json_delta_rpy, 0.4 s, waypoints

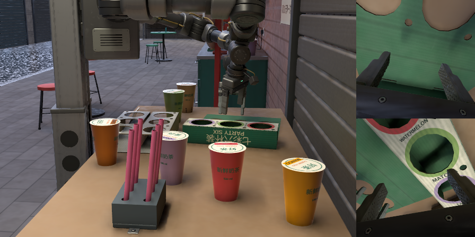R 468 -48 131, -4 25 -97, -68 -71 -16, 98. L 503 142 65, -10 -29 -95, 94 -33 1, 80. Base. Camera 144 -1583 469, 8 97 -24, 100 -8 0

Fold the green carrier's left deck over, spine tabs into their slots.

{"right": {"position": {"x": -8.8, "y": -21.3, "z": 4.9}, "rotation": {"roll": 12.8, "pitch": 11.1, "yaw": -27.9}}, "left": {"position": {"x": 2.4, "y": 75.0, "z": -0.4}, "rotation": {"roll": 16.5, "pitch": -5.6, "yaw": -0.7}}}
